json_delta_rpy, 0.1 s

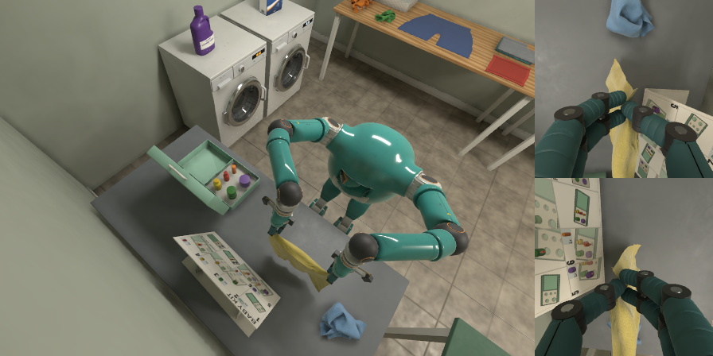R 599 -114 1104, 14 0 -99, -99 -1 -14, 0, tips 0 -7 146, 12 3 147, -12 3 148. L 597 122 1106, 14 1 -99, 99 -1 14, 0, tips 0 6 146, 12 -5 147, -12 -5 147. Base. Camera 875 19 1967, -42 -29 -86, -64 77 5

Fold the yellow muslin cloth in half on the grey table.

{}
